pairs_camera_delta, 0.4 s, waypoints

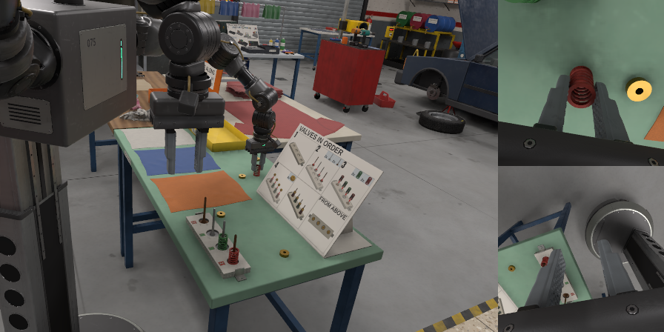R -108 -2 671, -11 91 41, -93 6 -37, 36. L 34 5 1615, -11 90 41, -86 12 -50, 25. Base. Camera 697, 11 -91 -41

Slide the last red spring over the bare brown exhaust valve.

R: position x=+0 y=+0 z=+0 | L: position x=+1 y=-42 z=-28 grip=-25 | base forward=+0 left=+0 turn_left=+0.0
